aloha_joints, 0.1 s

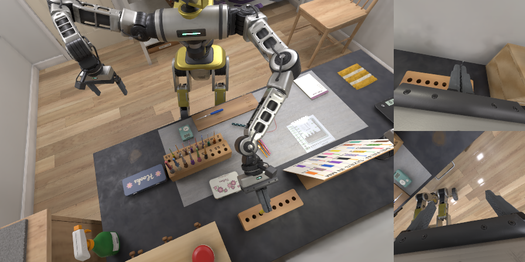R joints -7 112 19 123 -66 87 -143, 323 -336 253, 0 0 -100, 0 -100 0, 110. L joints 95 24 -119 60 41 -49 92, 736 265 167, 80 33 -51, 38 -93 0, 2. Torso joints 351. Base. Camera 822 113 835, -47 -12 -87, -6 99 -10
[1.658, 0.412, -2.079, 1.050, 0.719, -0.861, 1.613, 0.02, -0.122, 1.951, 0.329, 2.147, -1.149, 1.523, -2.489, 1.00, 0.351, 0.000, 0.000, 0.000]

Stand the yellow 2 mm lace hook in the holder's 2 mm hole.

[1.765, 0.493, -2.093, 1.313, 0.702, -0.984, 1.677, 0.00, -0.122, 1.951, 0.329, 2.147, -1.150, 1.523, -2.489, 1.00, 0.351, 0.000, 0.000, 0.000]
